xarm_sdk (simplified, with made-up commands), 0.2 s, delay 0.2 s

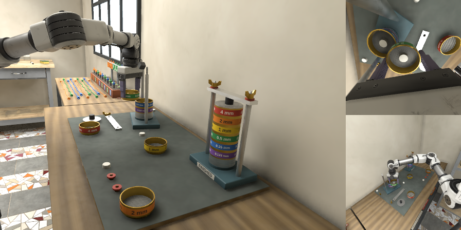R 743 166 1014, 0 0 -100, -72 -70 0, 79. Base. Camera 698 -916 1264, 21 93 -30, 98 -20 5
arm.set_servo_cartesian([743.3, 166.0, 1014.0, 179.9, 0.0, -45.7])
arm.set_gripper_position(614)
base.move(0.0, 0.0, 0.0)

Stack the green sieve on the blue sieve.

arm.set_servo_cartesian([805.4, 174.9, 1014.6, 180.2, -0.1, -45.6])
arm.set_gripper_position(539)
